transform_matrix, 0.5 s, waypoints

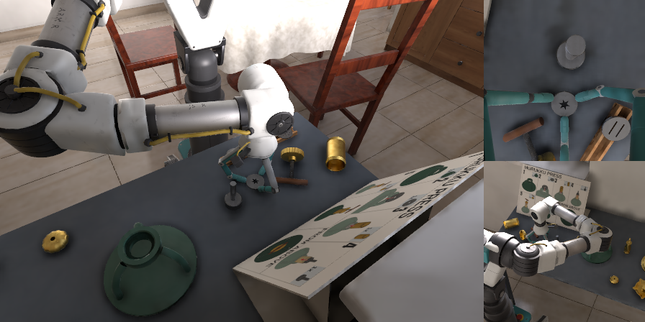R 430 -41 -20, 2 0 -100, -100 3 -2, 44, tips 0 -28 168, 24 15 168, -25 15 168. Camera 793 -283 560, -59 32 -74, 47 88 2
matrix: -0.035 -0.999 0.018 0.430 -0.999 0.035 -0.001 -0.041 0.000 -0.018 -1.000 -0.020; gripper: 0.044; thumb: 0.000 -0.028 0.168; index: 0.024 0.015 0.168; middle: -0.025 0.015 0.168

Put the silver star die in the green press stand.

matrix: -0.034 -0.999 0.017 0.429 -0.999 0.034 -0.002 -0.041 0.001 -0.017 -1.000 -0.021; gripper: 0.026; thumb: 0.000 -0.025 0.166; index: 0.019 0.011 0.166; middle: -0.019 0.011 0.166
